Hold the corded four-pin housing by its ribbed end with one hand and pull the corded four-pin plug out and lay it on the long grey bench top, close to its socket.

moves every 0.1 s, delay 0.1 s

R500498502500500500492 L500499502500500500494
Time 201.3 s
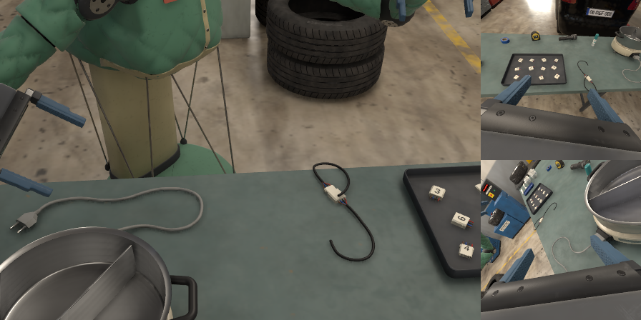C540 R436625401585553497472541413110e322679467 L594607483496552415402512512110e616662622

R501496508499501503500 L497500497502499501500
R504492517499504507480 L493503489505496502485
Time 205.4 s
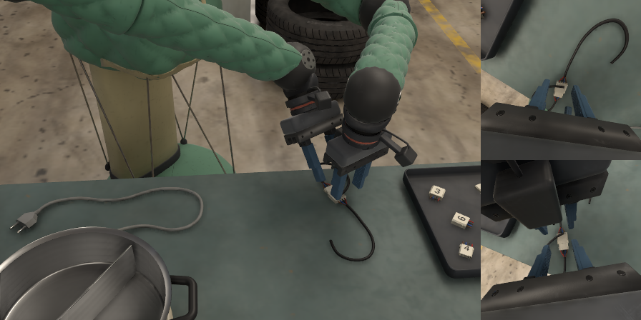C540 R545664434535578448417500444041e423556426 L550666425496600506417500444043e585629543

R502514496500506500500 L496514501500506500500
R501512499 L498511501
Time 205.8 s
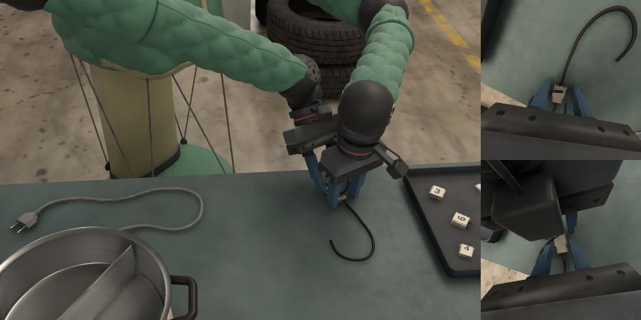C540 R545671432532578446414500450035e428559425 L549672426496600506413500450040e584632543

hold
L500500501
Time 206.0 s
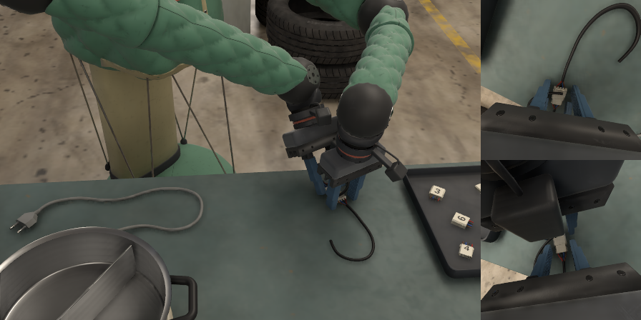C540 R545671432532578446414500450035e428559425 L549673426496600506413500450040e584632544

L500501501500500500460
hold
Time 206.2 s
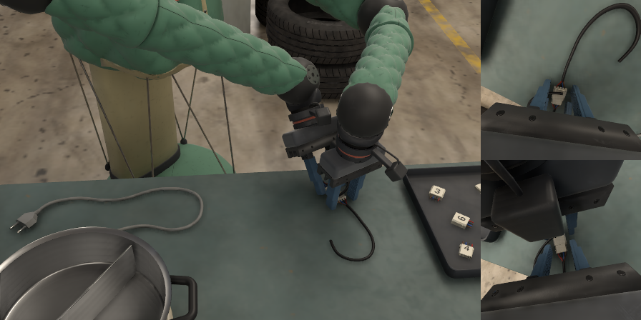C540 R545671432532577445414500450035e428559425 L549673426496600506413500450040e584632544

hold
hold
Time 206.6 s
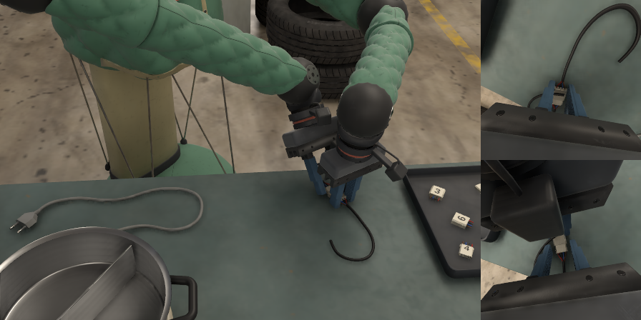C540 R545671432532577445414500450035e428559425 L549673426496600506413500450024e584632544

hold
hold
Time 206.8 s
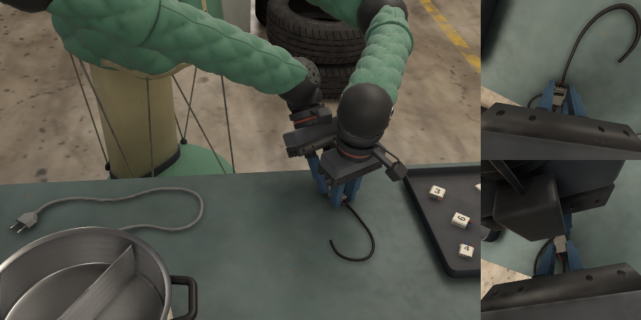C540 R545671432532578445414500449022e429559425 L549673426496600506413500450024e584632543

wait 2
R498498502 L499499501
R498497503500500500500 L499497501
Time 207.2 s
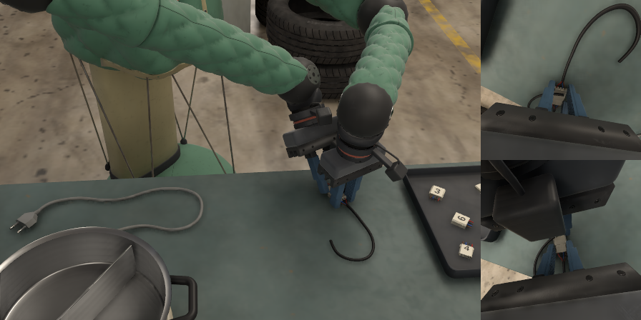C540 R545671432532578445414500449022e429559425 L549673425496600506413500450024e584632543

R497497504500498500500 L500497501500502500500
R497497505500496500500 L500497501499504500500
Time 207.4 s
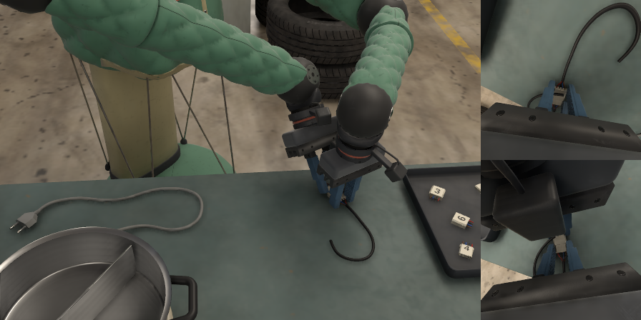C540 R545671432532577446414500449022e428559425 L549673425496600507413500451024e584632543

R498497506501501500500 L501497502499499500500
R499497506501506500500 L502497502499494499500
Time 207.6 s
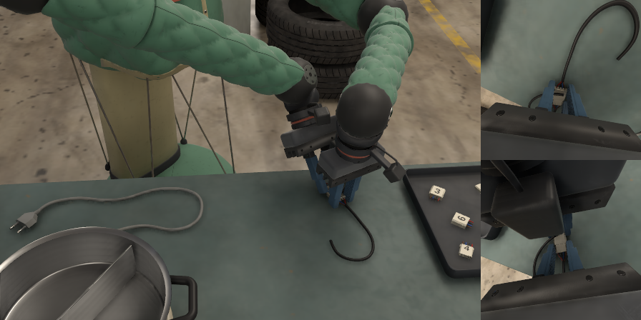C540 R545671432533577446415500447022e427559425 L548673426496600507412500452024e584632543

R499497505500502501500 L502498501499498500500
R498498503500495501500 L501499499499505500500
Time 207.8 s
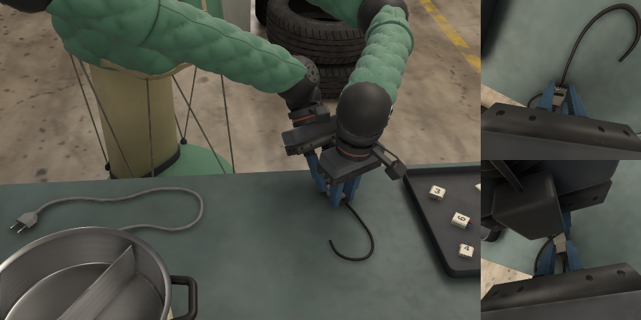C540 R545671433531577445413500451022e429559425 L549672426496600506414500449024e584632544

R498498503500498500500 L500498499499501499500
R498498504501505500500 L501498500499495499500
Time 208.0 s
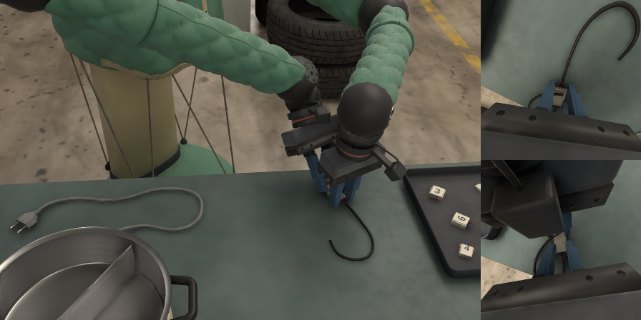C540 R545671433533577446414500448022e428559425 L549673426496600506413500451024e584632544

R499497505500502500500 L502498501499498500500
R499498505500495500500 L502498501500505500500
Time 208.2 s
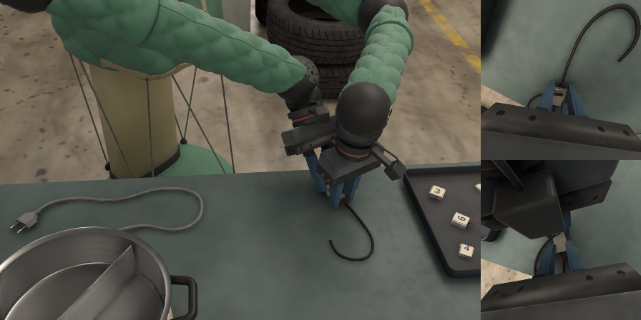C540 R545671433531577445413500451022e429559425 L549673426496600506414500449024e584632544

R498498504501498500500 L500498500500501499500
R498498504501505501500 L500498500499495499500
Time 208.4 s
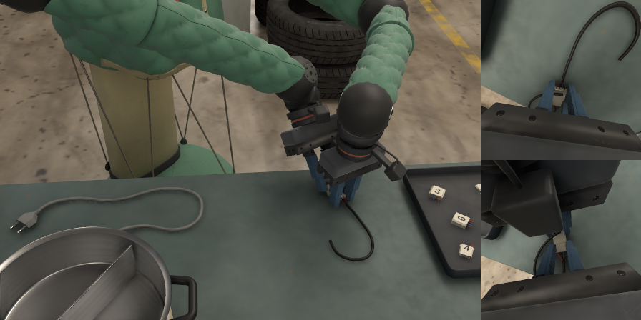C540 R544671433533577446414500449022e427559425 L549673426496600507413500451024e584632543

R498498504500501501500 L502498500499498500500
R499498505500495500500 L502498500499505500500
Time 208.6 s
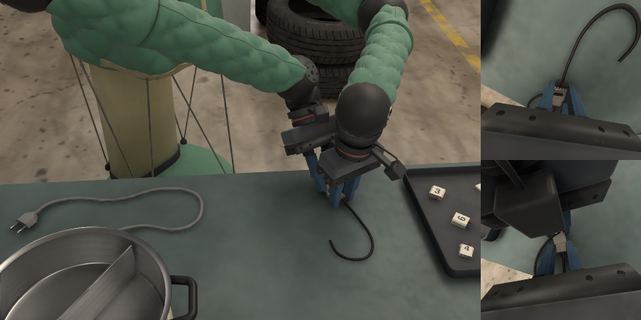C540 R544671433531577445413500451022e429559425 L549673426496600506414500449024e584632544

R498498504501499500500 L501498500499501500500
R498497505501505501500 L501498500499495499500
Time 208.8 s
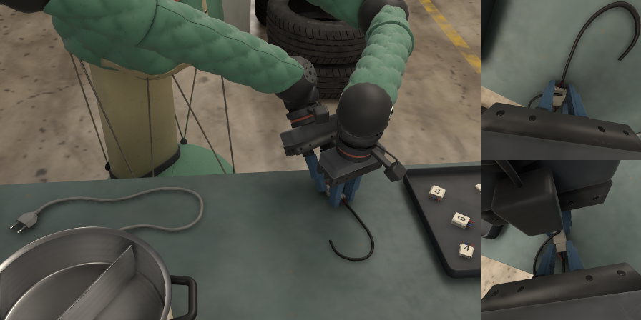C540 R544671433533577446414500449022e428559425 L549673426496600507413500451024e584632544

R499497505500501501500e505506498 L502498501499498500500
R498498505500495500500e495508496 L501498500499505500500
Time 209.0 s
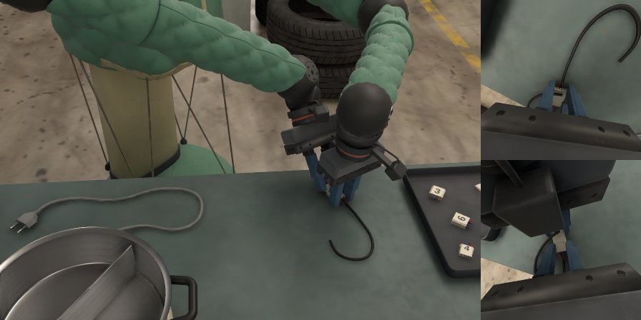C540 R544671433531578445413500451022e429559425 L549673426496600506414500449024e584632544

R498498504500498500500 L500498500499501500500
R498497504501505500500 L501498500499495499500
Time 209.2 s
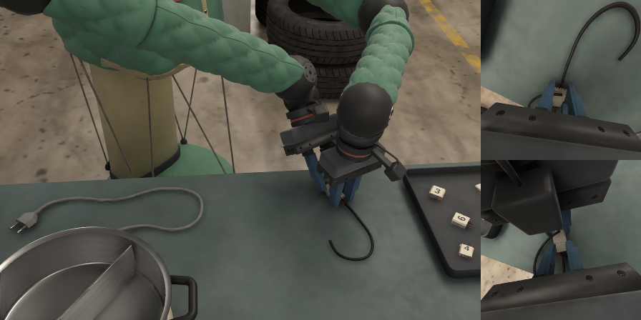C540 R544671433533577446414500448022e427560425 L549673426496600506412499452024e584632544

R499497505501501501500 L502497501499498499500
R499498504500495500500 L501498500500505500500
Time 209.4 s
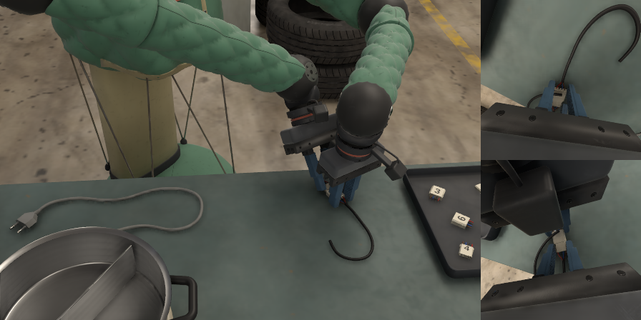C540 R544671434531578445412500452022e428559425 L549673426496600506414500448024e585632544

R498498504500499500500 L501498500500501500500
R498498504500505500500 L501498500499495499500
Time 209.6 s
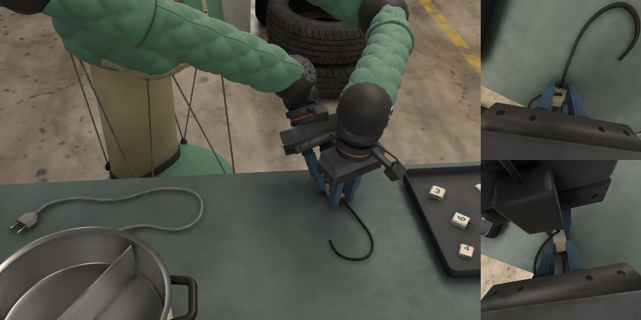C540 R544671434533577446414500449022e427560425 L549673426496600507413500451024e584632543

R499498505500504501500 L502498501499496499500
R499498505501498501500 L502498500499501500500
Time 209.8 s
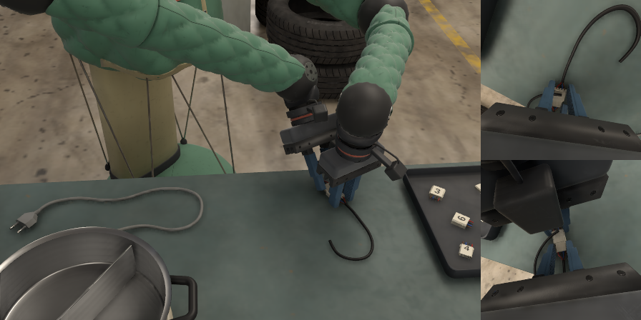C540 R544671434530577444412500452022e429559425 L549673426496600506415500448024e585632544

R498497505
L500497500499501499500
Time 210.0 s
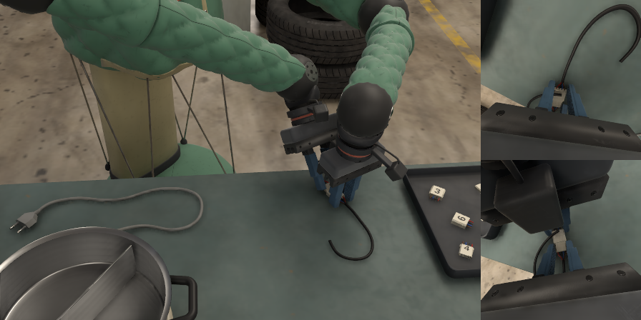C540 R544671434531578445413500450022e428559425 L549673426496600507414500449024e584632544

L501497500
hold
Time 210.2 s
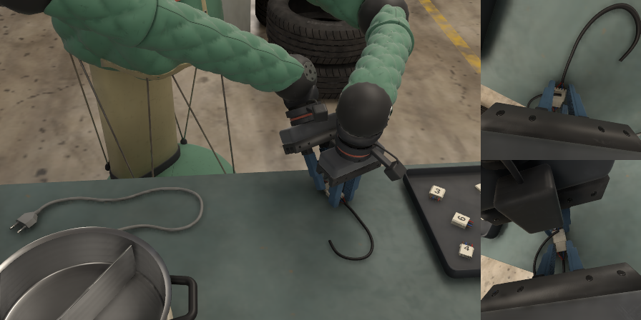C540 R544671434531578445413500450022e428559425 L548673426496600507414500450024e584632544

R499498504500499500500 L502498500499500500500
R498498504500497500500 L501498499499503500500
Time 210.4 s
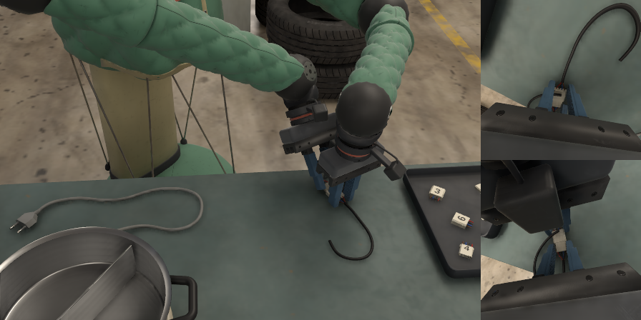C540 R544671434532578445413500450022e428559425 L549673426496600507414500450024e584632544

R498498504501496500500 L501498499499504500500
R498498505501501501500 L502497500499498499500e495505496
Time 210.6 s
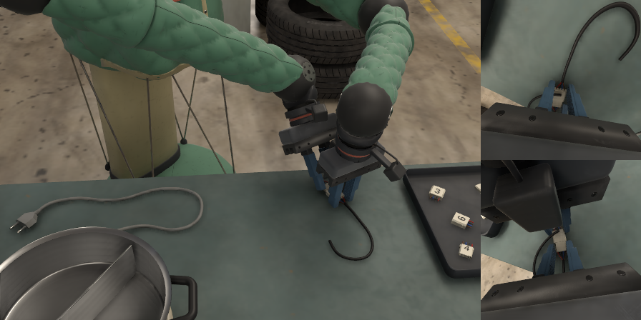C540 R544671434534577446415500447022e426560425 L548673426496600507412500452024e584632543

R499498506500507501500 L503497500499493499500
R499498505500502501500 L502498500499498500500
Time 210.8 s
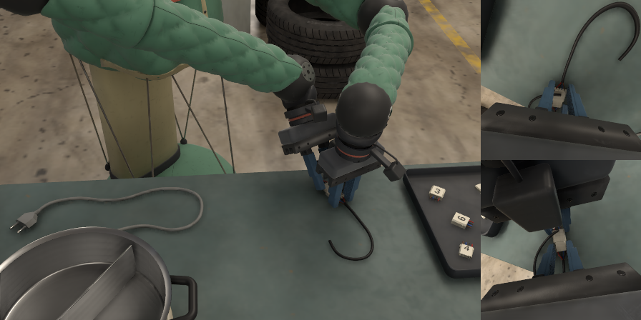C540 R544671434531577444413500451022e429559425 L549673426496600506414500448024e584633544

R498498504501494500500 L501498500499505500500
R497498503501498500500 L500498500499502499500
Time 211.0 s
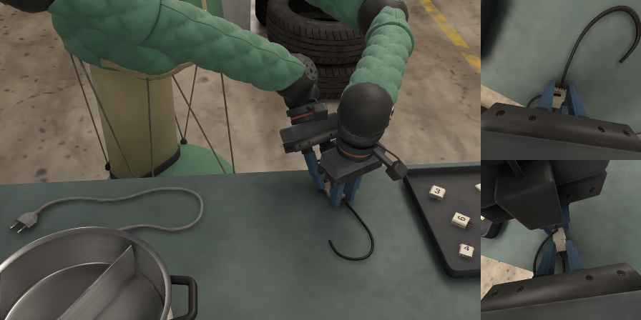C540 R544671435531578445414499450022e429559425 L549673426496600506414499450024e584633544

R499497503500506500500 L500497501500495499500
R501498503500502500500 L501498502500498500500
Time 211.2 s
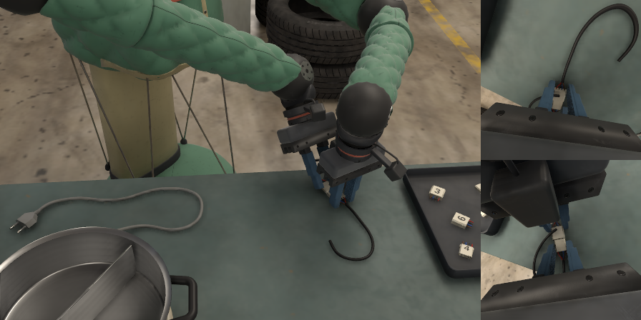C540 R543671435532578446414500450022e426559425 L549673425497600506414500450024e584633544

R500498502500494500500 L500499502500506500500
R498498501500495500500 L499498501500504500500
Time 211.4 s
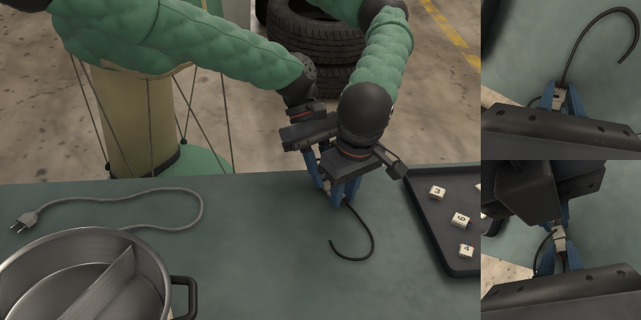C540 R543671435531578446413500450022e428559425 L549673426496600506413500450024e584633544

R498498502500501500500 L499497501500498500500
R500498503499503500500
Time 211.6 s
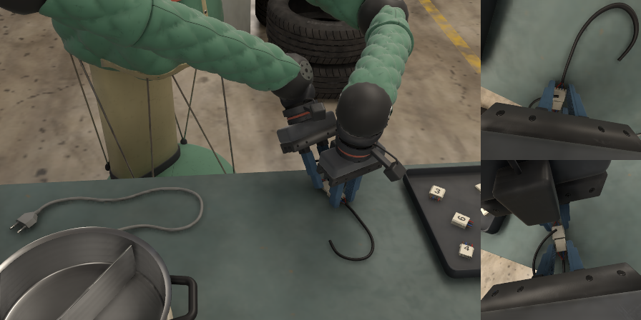C540 R543671435533578447415500448022e427559425 L549672425497600506413500451024e584632544

hold
hold
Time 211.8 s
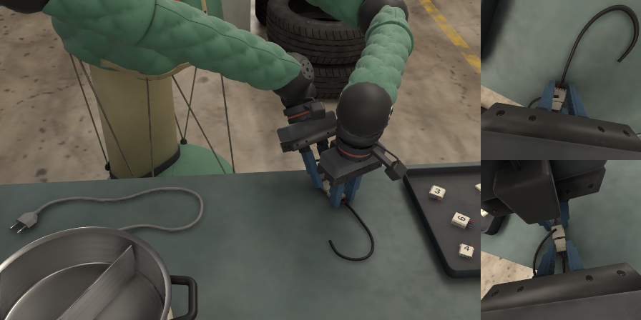C540 R543671436532578445414500449022e428559425 L549673425497600506413500450024e584632544

hold
R490498501
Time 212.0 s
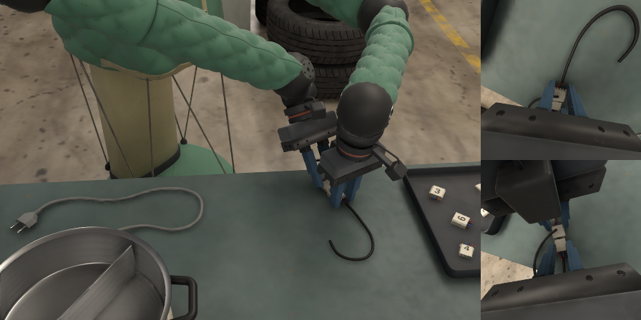C540 R543671436532578445414500449022e428559425 L549673425497600506413500450024e584632544

R482498501 L500499502
R478498499 L500500502
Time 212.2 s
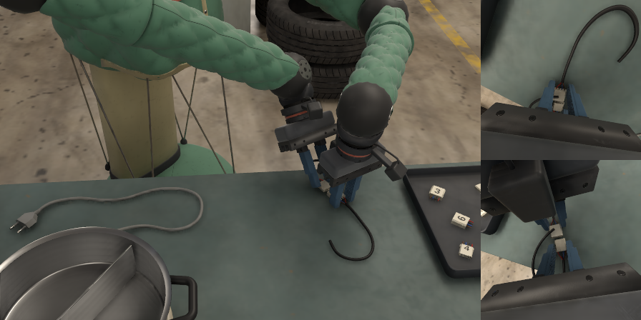C540 R539671436532578446414500449022e424559425 L549673425497600506413500450024e584632544

R479499497
R486501498 L500499501
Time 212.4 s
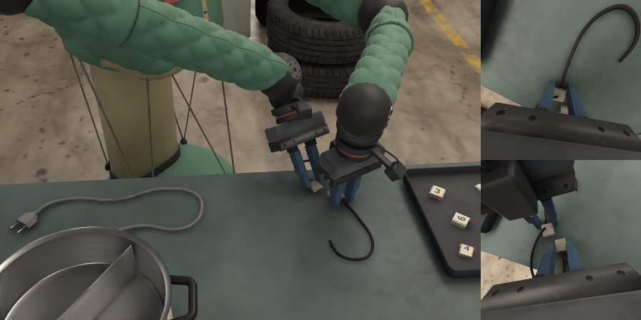C540 R536671435532577445414500449022e421559424 L549673426497600506413500450024e584633544

R494501500
hold
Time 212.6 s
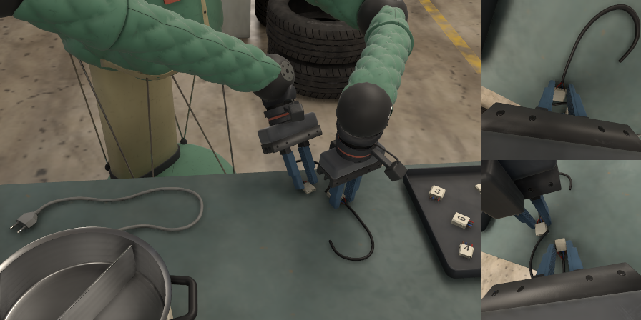C540 R533671435532578446414500449022e418560424 L549673426497600506413500450024e584633544

R500499501
L500499502
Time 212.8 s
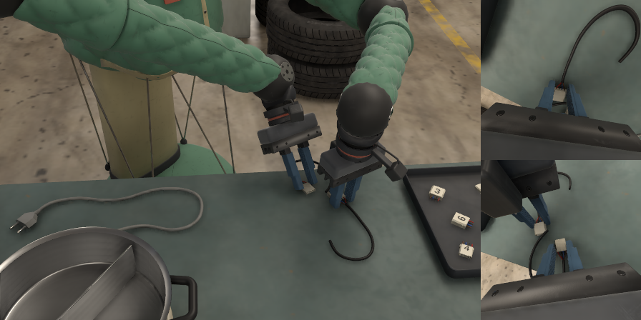C540 R533671435532578445414500449022e418560424 L549673426497600506413500450024e584633544

hold
L500499501
hold
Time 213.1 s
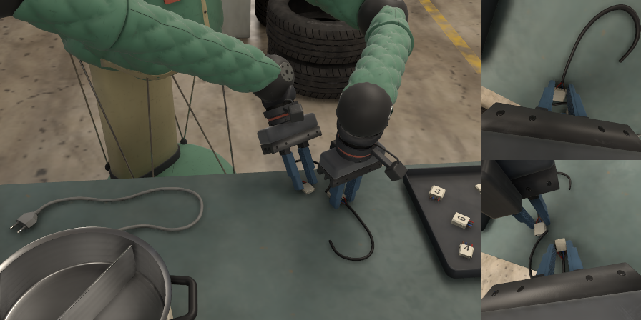C540 R533671434532578445414500449022e418560424 L549673426497600506413500450024e584633544

R500499501500500500513 L500499501500500500511
hold
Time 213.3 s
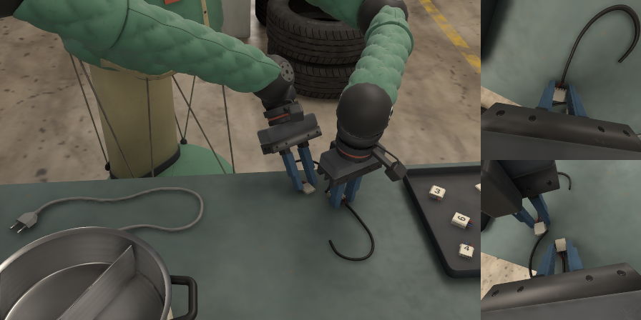C540 R533671434532578445414500449027e418560424 L549673425497600506413500450024e584633544

hold
hold
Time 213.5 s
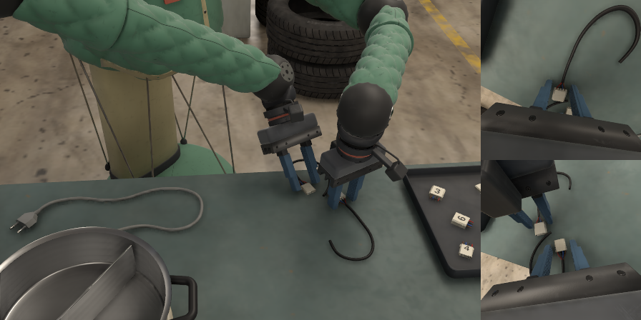C540 R533671435532578446414500449034e418560424 L549673425497600506413500450035e584633544

R499495502500500500507 L500495501500500500507
R498488503 L500488500
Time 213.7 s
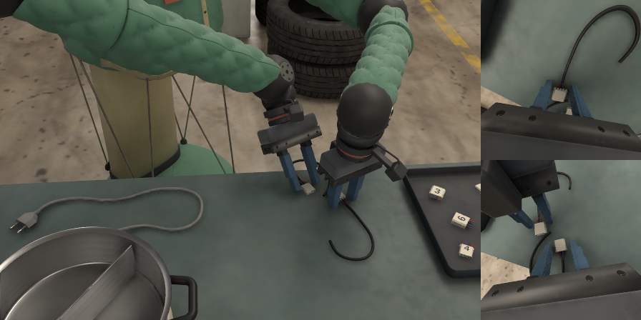C540 R533671435532578446414500449041e418560424 L549673425497600506413500450042e584633544

R497477506 L502476496
R494466512 L505465491
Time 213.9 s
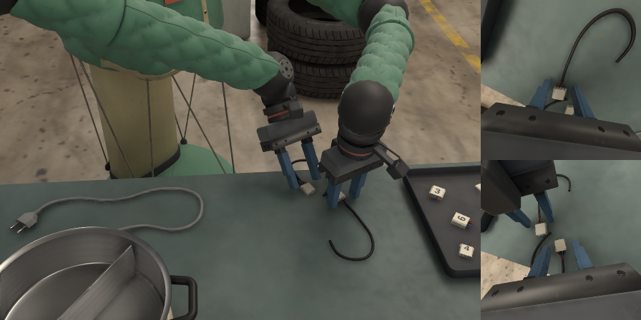C540 R533669435532578446414500449041e416559424 L549670425497600506413500450042e584632543

R491460518 L509459486
R488459522 L511460481
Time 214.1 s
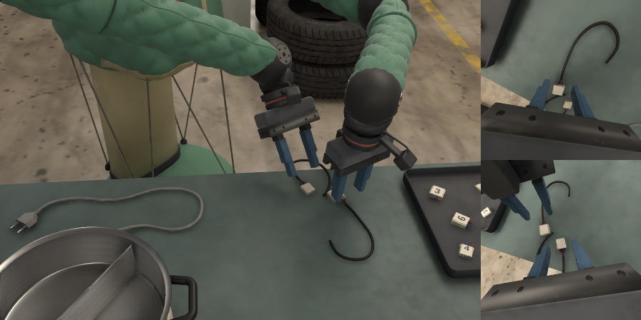C540 R531659439532578446414500449041e412554427 L551660421496600506413500450042e582624540

R488465522 L512465480
R490475518 L510474484
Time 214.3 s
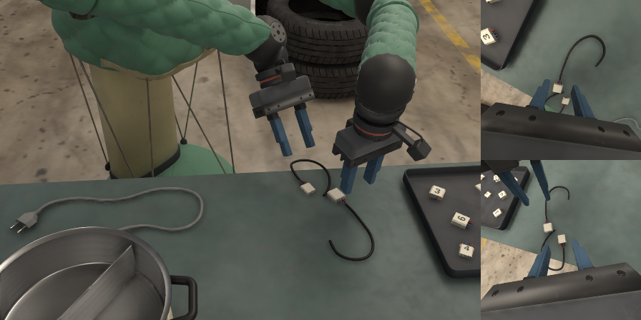C540 R529653442532577446414500449041e410551428 L553654418496600506413500450042e580621538

R494484513 L508484490
R498493507 L503493496
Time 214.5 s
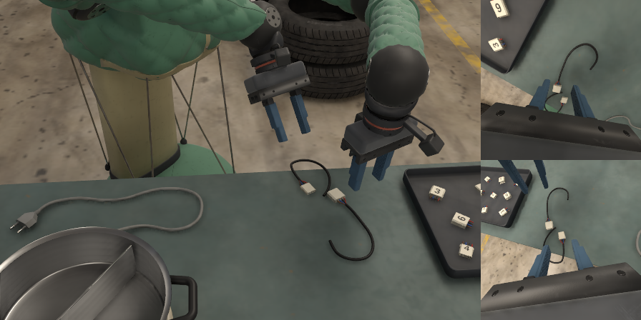C540 R527649445532578446414500449041e407548430 L556650414496600506413500450042e577617535

R500497503
hold
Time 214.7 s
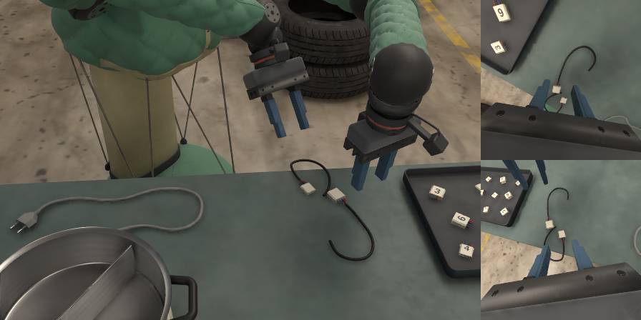C540 R527648446532578446414500449041e407547430 L556649414496600506413500450042e575616534

L500498502
hold
hold
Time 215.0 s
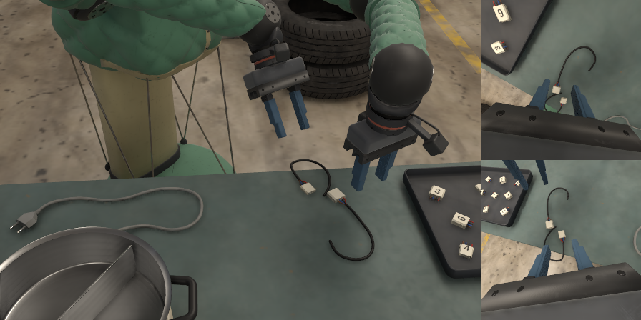C540 R527648446532578446414500449041e407547430 L556649414497600506413500450042e576616534

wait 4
L500498503
hold
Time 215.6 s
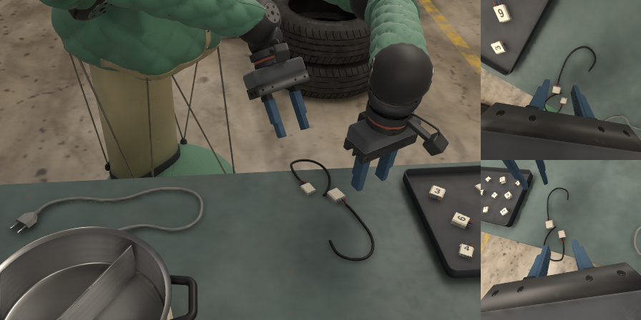C540 R527648446532578446414500449041e407547430 L556649414497600506413500450042e576616534

L500498502
hold
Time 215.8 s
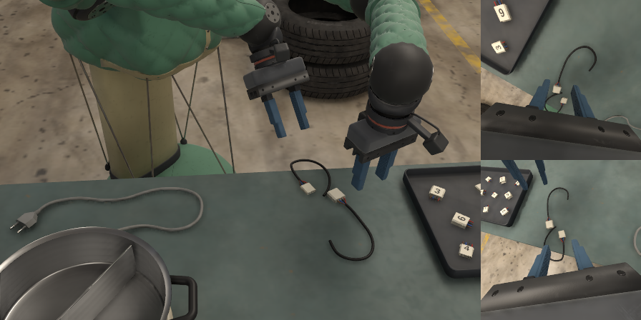C540 R527648446532578446414500449041e407547430 L556649414497600506413500450042e576616535

hold
hold
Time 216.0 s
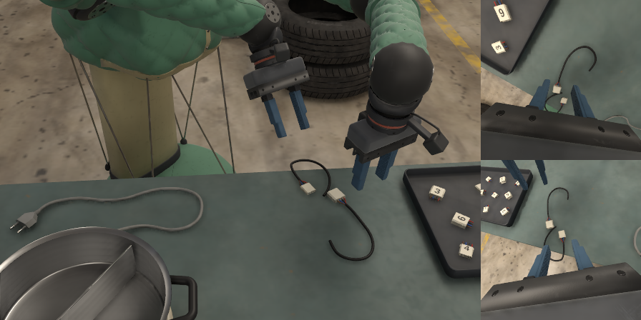C540 R527648446532578446414500449041e407547430 L556649414497600506413500450042e576616535

hold
hold
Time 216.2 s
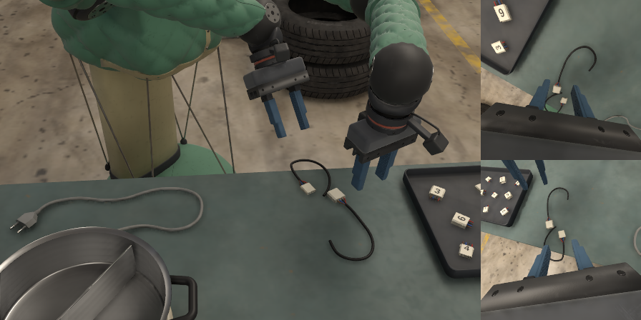C540 R527648446532578446414500449041e407547430 L556649414497600506413500450042e576616535

hold
hold
